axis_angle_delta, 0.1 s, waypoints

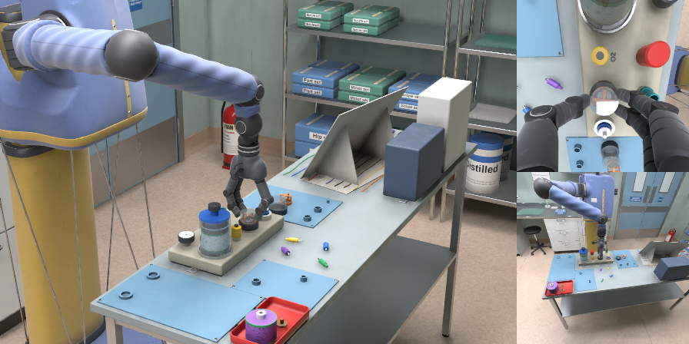R 677 -54 57, 0 0 -100, -100 8 0, 39, tips 0 -31 176, 15 30 178, -15 31 178. Base. Camera 1766 -1875 1052, -46 80 -38, 87 50 0

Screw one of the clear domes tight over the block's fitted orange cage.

position: 0.0 0.0 0.0; rotation: -0.02 -0.01 -1.00 14.9; gripper: 2.5; thumb: 0.0 2.0 -0.7; index: 0.0 -1.6 -0.5; middle: 0.0 -1.6 -0.5
base: 0.0 -0.1 0.0
